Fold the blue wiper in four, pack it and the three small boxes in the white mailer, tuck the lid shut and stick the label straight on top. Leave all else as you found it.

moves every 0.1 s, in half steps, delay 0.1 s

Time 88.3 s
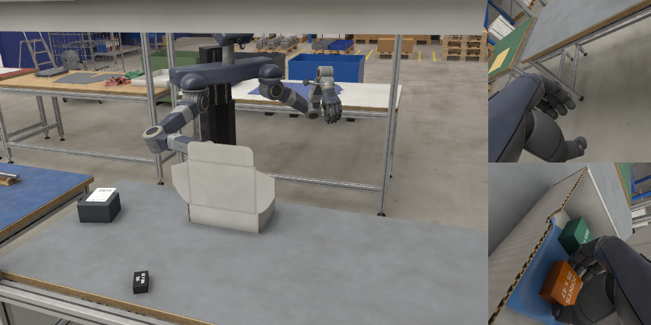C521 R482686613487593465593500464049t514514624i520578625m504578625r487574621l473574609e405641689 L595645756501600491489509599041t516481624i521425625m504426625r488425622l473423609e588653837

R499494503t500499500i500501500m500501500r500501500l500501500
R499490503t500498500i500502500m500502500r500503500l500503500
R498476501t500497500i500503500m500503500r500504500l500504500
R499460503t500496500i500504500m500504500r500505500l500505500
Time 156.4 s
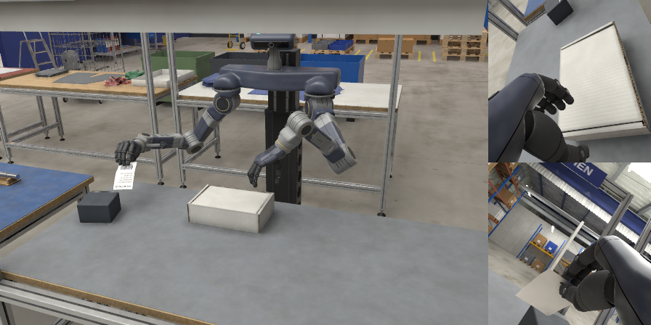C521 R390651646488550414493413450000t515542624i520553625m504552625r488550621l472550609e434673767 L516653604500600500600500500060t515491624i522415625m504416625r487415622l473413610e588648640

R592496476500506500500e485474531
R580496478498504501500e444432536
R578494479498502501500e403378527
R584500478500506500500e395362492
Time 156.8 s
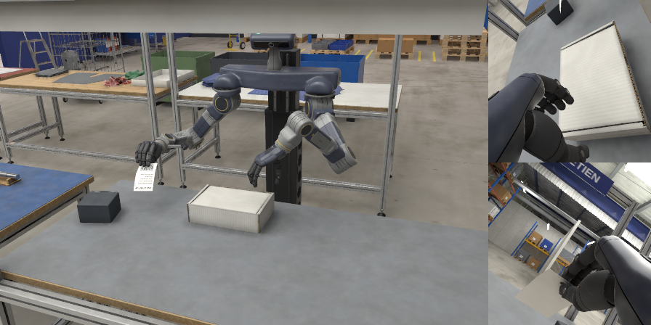C521 R409651641484550415491413451000t515542624i520553625m504552625r488550621l472550609e423657774 L516653604500600500600500500060t515491624i522415625m504416625r487415622l473413610e588648640

R600496474497506499500e420400451
R602500473502508499500e450454427
R605498471503508501500
R605498471501508502500
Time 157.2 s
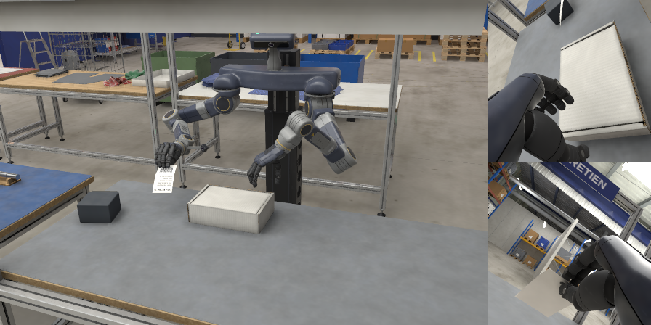C521 R431650635481550415489413452000t515542624i520553625m504552625r488550621l472550609e410644760 L516653604500600500600500500060t515491624i522415625m504416625r487415622l473413610e588648640

R605498471500508500500
R606498473500508500500
R606498473498508501500
R603498472498508501500
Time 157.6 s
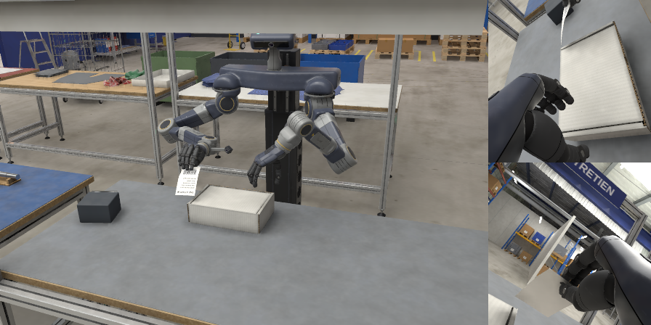C521 R454650629476550417486413452000t515542624i520553625m504552625r488550621l472550609e414654735 L516653604500600500600500500060t515491624i522415625m504416625r487415622l473413610e588648640

R605498471500508500500t502508497i500493497e563546380
R606496473500508500500e574536383
R604496474500506500500e581528395
R587498479500506500500e573518418
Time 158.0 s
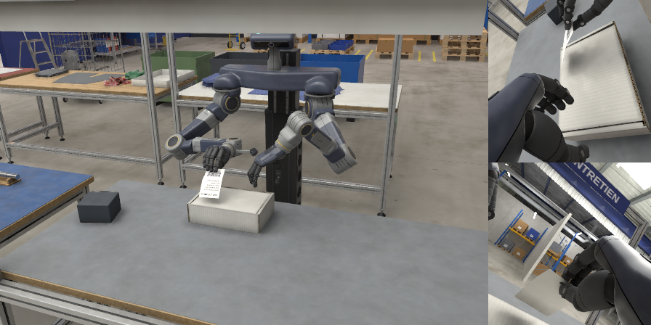C521 R476650622470550419483414453000t515541624i521552625m504552625r488550621l472550609e430663711 L516653604500600500600500500060t515491624i522415625m504416625r487415622l473413610e588648640

R565498484e556508441
R536498494
R512498500497500499500
hold
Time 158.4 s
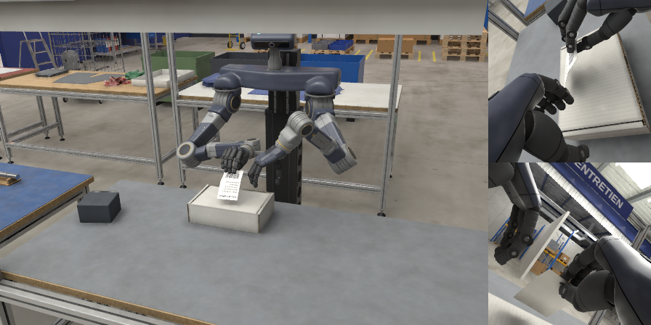C521 R488650619468550420482414453000t515541624i521552625m504552625r488550621l472550609e438664703 L516653604500600500600500500060t515491624i522415625m504416625r487415622l473413610e588648640

hold
hold
hold
R497498504
hold
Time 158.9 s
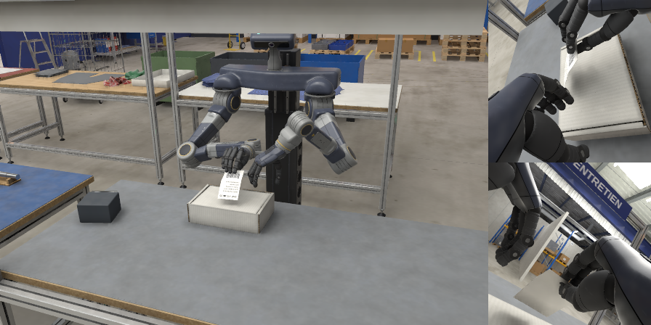C521 R488650619469550419482413454000t515541624i521552625m504552625r488550621l472550609e437664703 L516653604500600500600500500060t515491624i522415625m504416625r487415622l473413610e588648640

hold
hold
R498510501 L482506501501506497500
R496524500 L463514500499512494500
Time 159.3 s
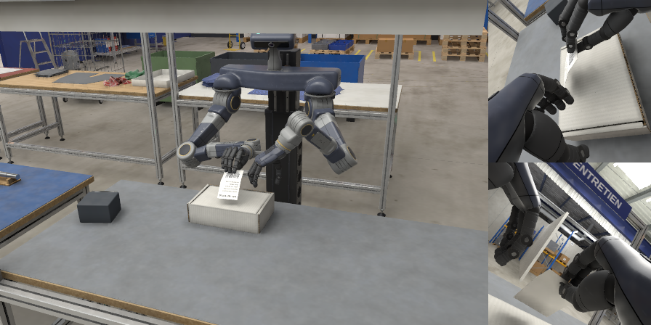C521 R487650619469550419482413454000t515541624i521552625m504552625r488550621l472550609e437665704 L516653603500600500600500500060t515491624i522415625m504416625r487415622l473413610e587648639

R496538505500498500500 L444520502497518490500
R500546512e495510519 L429526501498522488500
R503548517e498512517 L425528501498524488500
R506546519e503514517 L429530501499522489500
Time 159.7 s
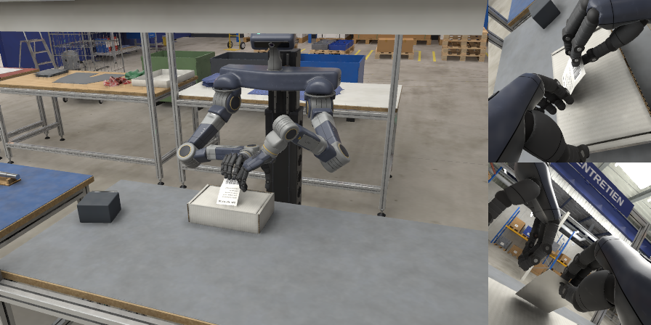C521 R487659620469550419483413454000t515541624i521552625m504552625r488550621l472550609e436667708 L503658603508600499599492485060t515491624i522415625m504416625r487415622l473413610e574642636

R508538518e503512514 L448532501498516492500
R506528515 L470534503497510495500
R503516510 L489534504
L498532505
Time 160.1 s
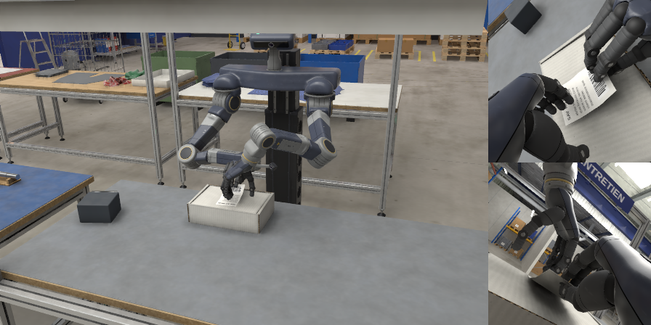C521 R488667624469550419482413454000t515541624i521552625m504552625r488550621l472550609e437669711 L493666603514599497596486474060t515491624i522415625m504416625r487415622l473413610e567641636

L503526505
L503518505
L502516503e504502500
L504514503501502497500
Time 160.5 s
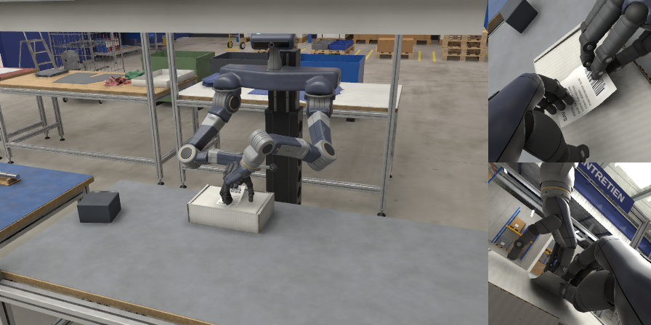C521 R488667624469550419482413454000t515541624i521552625m504553625r488550621l472550609e437669711 L493669604512599496596488475059t515491624i521416625m504417625r487415622l473413610e568643637

Lm500497501
L504514503i500499501
R500498500502500499500t502506498i500496498
R500494496508500498500t501502500i500499500m500499500 L504516503i500498501m500496501
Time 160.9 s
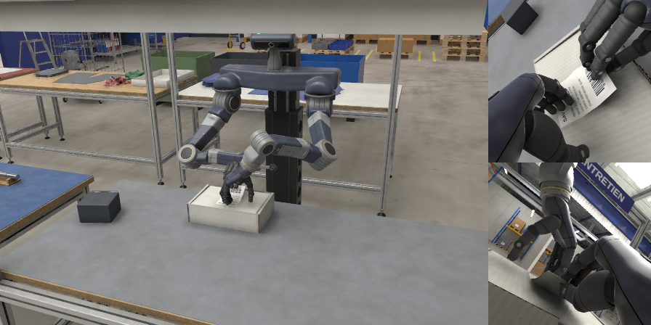C521 R488667624469550419482413453000t515541624i521552625m504553625r488550621l472550609e437670710 L492669603511599496596488474059t515491624i521417625m504417625r487415622l473413610e569643637

R499490494515500494500t500499500i500501500m500501500r500501500l500501500 L504518503i500498500
R498490492525500491500t500498500i500502500m500502500r500503500l500503500 L503520501i500497500m501496501
R497490490531500490500t500497500i500504500m500504500r500504500l500504500
R497488490532500487500t500496500i500505500m500505500r500505500l500505500 Lm501495501
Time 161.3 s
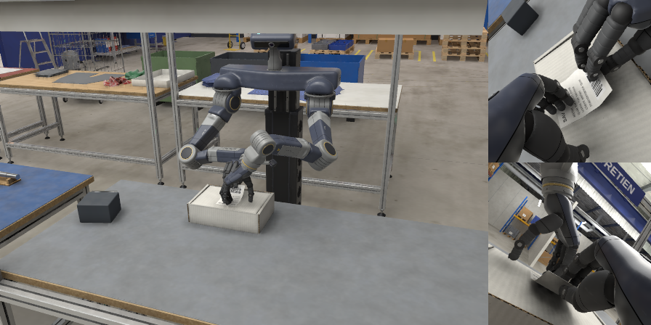C521 R488666623472563427478422441000t515539624i521554625m504554625r488552621l472552609e438669709 L492669604511599497596489474059t515491625i521417625m504417625r487415622l473413610e568643637

R497488490533500486500t501490500i500508500m500509500r500509500l500512500 Li500496500
R496492493534500488500t501490500i500507501r500510501e525502479
R499492494534500488500t501491500e537512484
R500494496532500487500t501494500l500504500e557528491 L504518503i500496501m500494502
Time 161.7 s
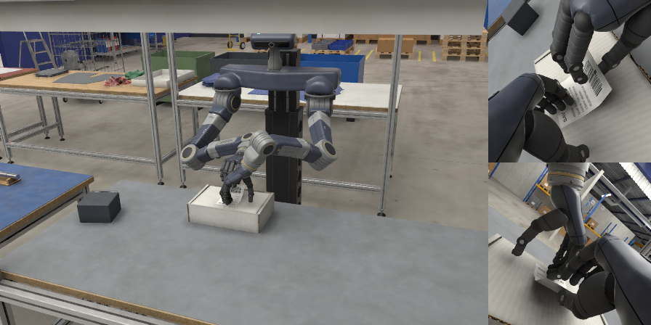C521 R488664621479581446471442424018t515530624i521562625m504563625r488562621l472564609e444670704 L492670603510599497596489474059t515491625i521417625m504417625r487415622l473413610e569643637

R502494499528500489500i500501500e583544502 Li500495501
R502494503526500490500r500501500e602544502
R501496506528500489500e604530497 Lm500494501
R502498512526500490500t500497501e590514489
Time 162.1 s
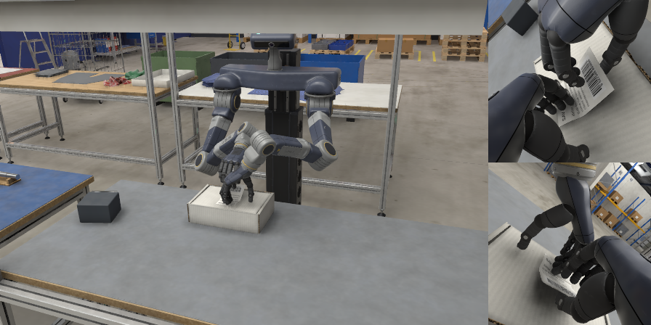C521 R488664621487593465467463413021t516528624i521564625m504564625r488564622l472566609e464678704 L492669603510599497596489473060t515491625i521417626m505416625r487415622l473413610e569643637

R503500514525500491500t499501501e569502484 Li499495500
R502500515519502494500t499504500e547496485 Lm499494502
R504498519513502495500e527496492 Li500495500
R505496522508500498500e517500497
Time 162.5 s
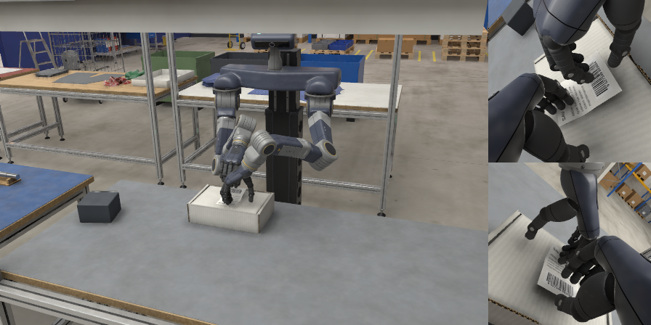C521 R489664625493598481465480408021t515528625i521564625m504564625r488564622l472566609e475678701 L493669604510599497596489474060t515491625i521416626m504416625r487415622l473413610e569643637

R505494522t500501500e514502504
R505496518e510504506
hold
hold
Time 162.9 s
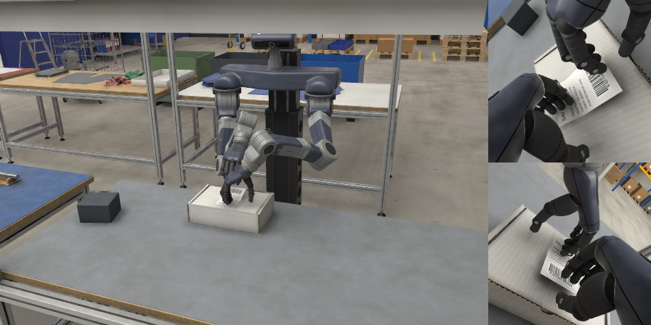C521 R491663629494598484465482408019t515529624i521564625m504564625r488564622l472566609e477678702 L493669604510599496596489474060t515491625i521416626m504416625r487415622l473413610e569643637

hold
Li500494499
hold
R497502499 Lm500494502
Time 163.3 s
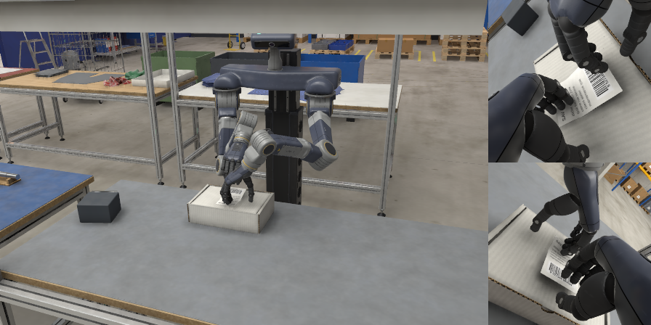C521 R491663629494598484465482408019t515529624i521564625m504564625r488564622l472566609e477678702 L493669604510599496596489473061t515491625i521414625m504416625r487415622l473413610e569643637

Lm500494502
Li500498500
Li500499500m500493502
hold
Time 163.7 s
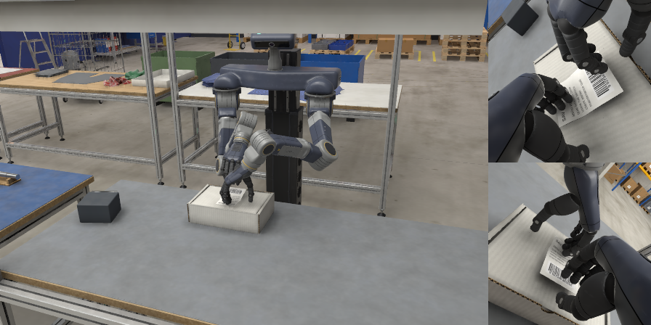C521 R491663629494598484465483408019t515529624i521564625m504564625r488564622l472566609e477678702 L492669604510599496596489473062t515491625i521413625m504416625r487415622l473413610e569643637

R496498500t500496500i500504500m500504500r500504500l500504500 L503516501i500500501
R477492499497498499500t500488500i500513500m500513500r500511500l500513500 L504500503i500501501
R452486500494496501500t500481500i500520500m500516500r500517500l500519500e491506509 L505484509
R428480499492494502500m500515500r500516500e512510516 L508482527i500503500m500494501
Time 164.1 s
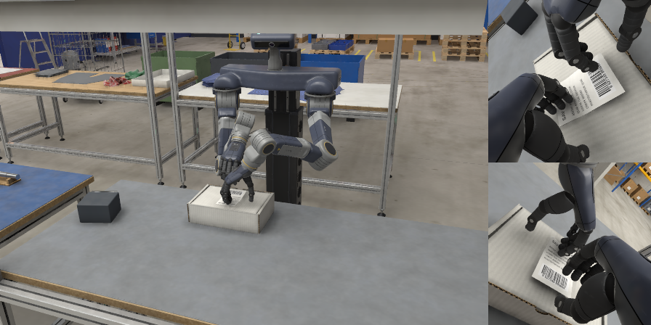C521 R485662628494598482467481408042t515518625i521576626m504575625r488575622l472579610e476679703 L493668604512599497596487474064t515491625i521413626m504411627r487415622l473413610e569643637

R413472500490490503500m500509500e537508514 L514486542m500501500
R427476504490492503500l501502500e539504508 L515504535m500505499
R463490504495498503500e520500503 L508518518m500506499
R489498501 L502516508
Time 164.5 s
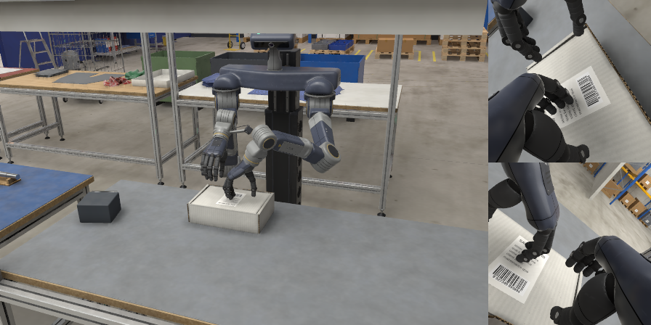C521 R471657628493597476472475407060t515510624i521584625m504584625r488585622l473587609e482680705 L496669610513599496596486474061t515491625i521415626m504414626r487415622l473413610e572646638

hold
hold
hold
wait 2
R504500503 L501502502
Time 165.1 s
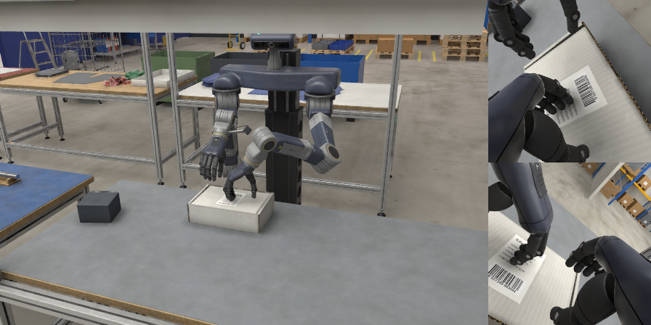C521 R471657628493597476471475408060t515510624i521584625m504584625r488585622l473587609e482680705 L495669611513599496596487474061t515491625i521415626m504416625r487415622l473413610e572647638

Lm500500499
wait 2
L501502502
R497498504 Li500501500m500500501
R491494512498506501500 L499508503
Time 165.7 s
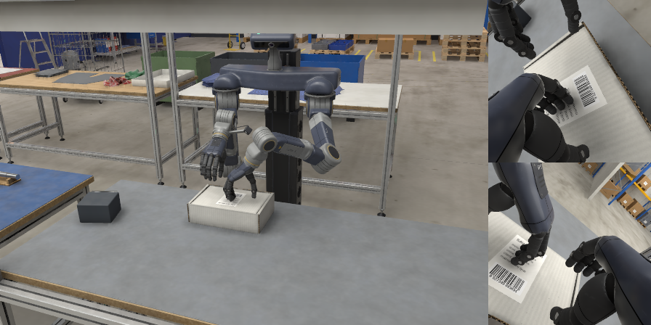C521 R471658628493597476471475408060t515510624i521584625m504584625r488585622l473587609e482680705 L495669610513599497596487474061t515491625i521415625m504416625r487415622l473413610e572647638

R479490521497512502500 L497514504
R471488530497516502500 L499514503
R462486535497520502500 L501512502500500496500
R457484538495522503500 L502498503m501497501
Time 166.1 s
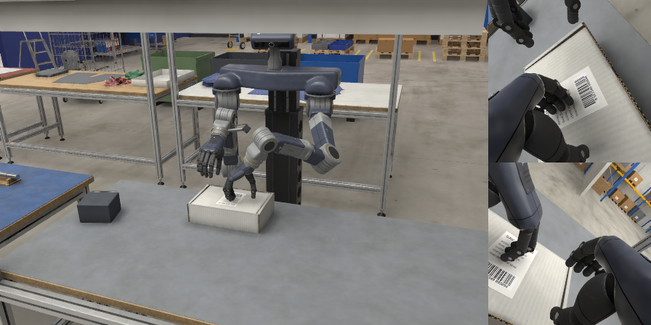C521 R466655633489596474463472411060t515510624i521584625m504584625r488585622l473587609e481681706 L495670611512599496596488474059t515491625i521417625m504418625r487415622l473413610e572647638

R458484540495522503500 L503484510i501498500
R459482541495524503500 L512480534
R459482541494524506500 L521486555
R461482540494522506500 L518506545m499501500
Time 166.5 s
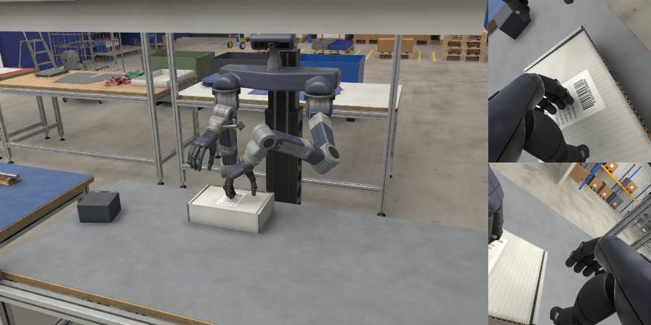C521 R456652641483595473449468420060t515510624i521584625m504584625r488585622l473587609e480682708 L497667615514599496596486474061t514491625i522415625m505415626r487415622l473413610e574649639

R462482539495522503500 L507520521i499500500
R467486532497518502500 L501524506
R474492524497514502500 L499518503
R486496512
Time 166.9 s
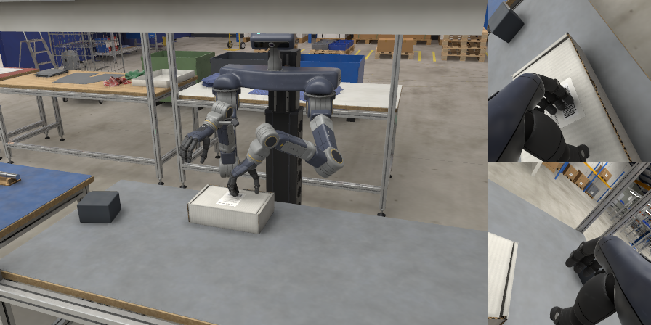C521 R449648649476593472439463430060t515510624i521584625m504584625r488585622l473587609e479682709 L498670620513599496596487474060t514491625i521416625m504417625r487415622l473413610e576652641

R496498505 L503514501m501498501
Lm501497501
hold
Li500499501m501496501
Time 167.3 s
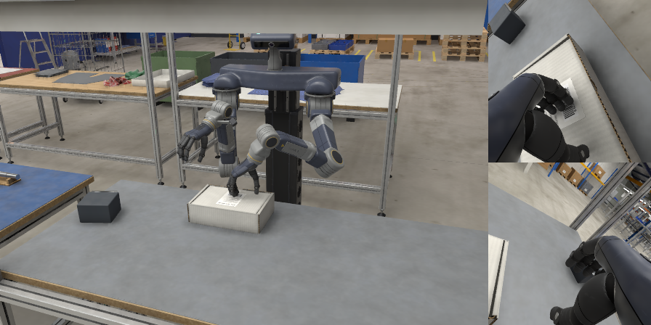C521 R447648650475593472438463431060t515510624i521584625m504584625r488585622l473587609e479682709 L498670620512599496596488474059t514491625i521416625m504418625r487415622l473413610e576653641

hold
L503510501t501504500i500495501m501491501r500496499l500496499
L504490500500498496500t501512500i500484500m501481500r500487500l500490497
L509468500500496496500t500514500i500482499m501476499r500486500l499488496e503478489
L530450497498486501500m500485499r500490500e522480490
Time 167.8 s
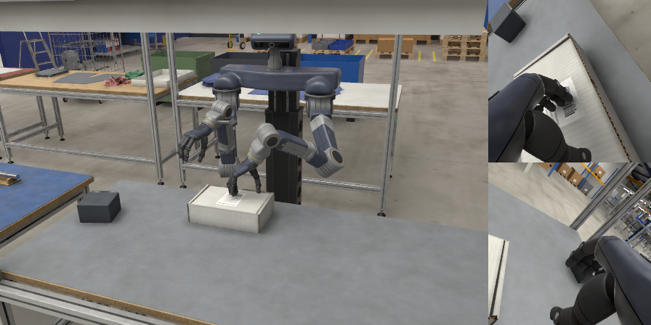C521 R447648649475593472438463431060t515510624i521584625m504584625r488585622l473587609e479682708 L499667619513599497596487475086t515502625i521402626m505399625r487404622l472404606e576651640

L557444496498474505500i500498500m499499500
L571448492499468507500m499506501l500498499
L575456490499468507500i500502500
L575460490500468509500
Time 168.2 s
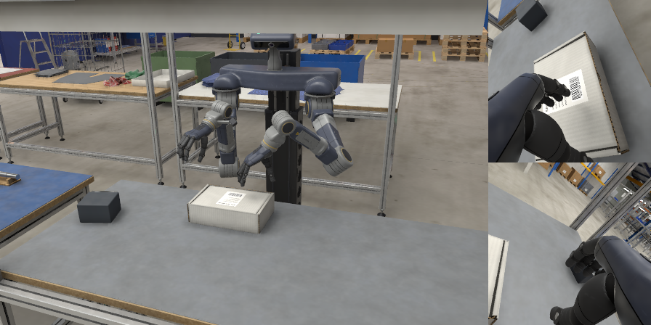C521 R448648650475593472438463431060t515510624i521584625m504584625r488585622l473587609e479682708 L513656617508600498600492497091t515506625i521400626m504400626r487400622l472401605e587651641

L573460491502468508500e553502514
L573458491501466506500e565486510
L571460492499468507500e566482511
L559468495500474504500e557482512
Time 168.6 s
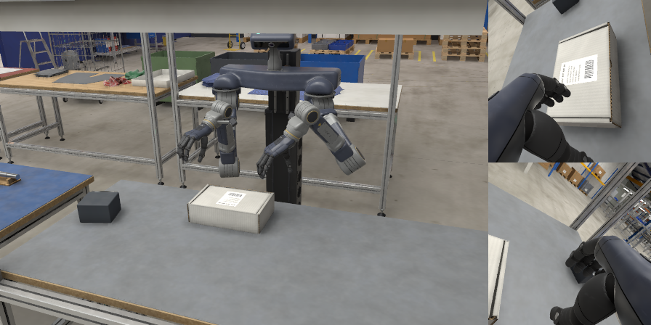C521 R448648650475593472438463431060t515510624i521584625m504584625r488585622l473587609e479682708 L529647615502600500598498522091t515506624i521400625m504400626r487400622l472401605e601650644

L542474497500480504500e547478510
R498500501 L522486499e529486507
hold
hold
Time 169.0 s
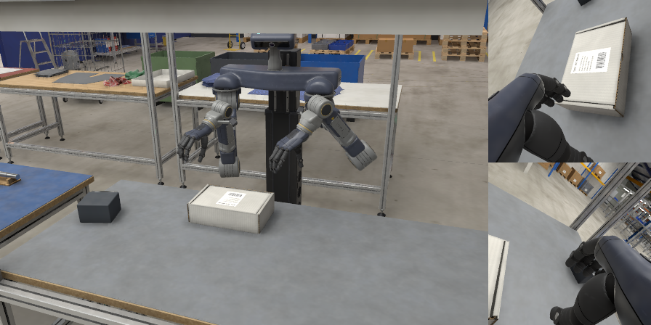C521 R448648649475593472438463431060t515510624i521584625m504584625r488585622l473587609e479682708 L535644614500600500595500531091t515506624i521400625m504400626r487400622l472401605e607647646

hold
hold
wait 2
L497498502
hold
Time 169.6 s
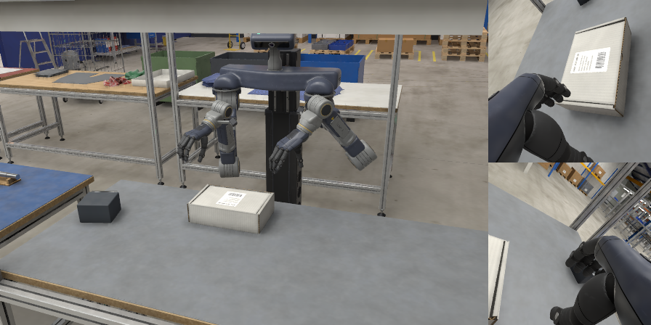C521 R448648649475593472438463431060t515510624i521584625m504584625r488585622l473587609e479682708 L534644614500600500595500530091t515506624i521400625m504400626r487400622l472401605e607647645

hold
hold
hold
hold
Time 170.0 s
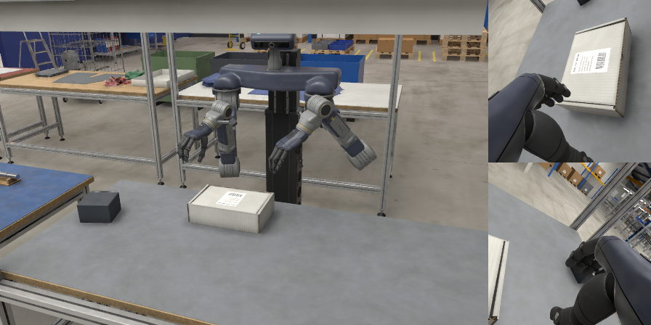C521 R448648649475593472438463431060t515510624i521584625m504584625r488585622l473587609e479682708 L534644614500600500595500530091t515506624i521400625m504400626r487400622l472401605e607647645

hold
hold
hold
hold
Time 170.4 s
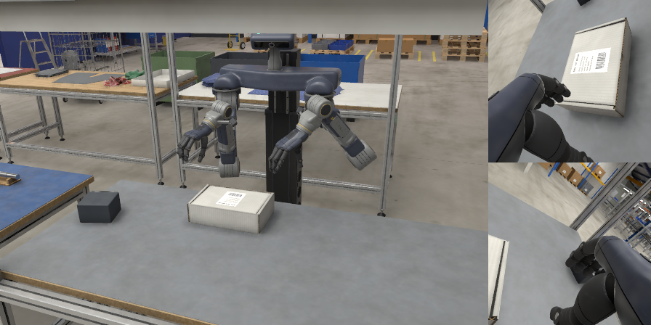C521 R448648649475593472438463431060t515510624i521584625m504584625r488585622l473587609e479682708 L534644614500600500595500530091t515506624i521400625m504400626r487400622l472401605e607647645

done
